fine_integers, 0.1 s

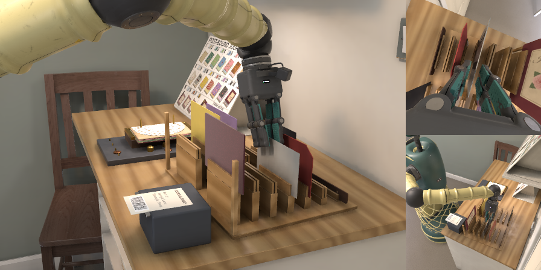R 810 -81 142, 8 -33 -94, -97 -24 0, 22. Base. Camera 505 -993 463, 17 93 -31, 98 -18 0
80984,-8122,14176,22866,-17837,4041,2213,0,0,0

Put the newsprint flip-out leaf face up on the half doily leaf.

81005,-8149,14147,22866,-17837,4041,16,12,5,2
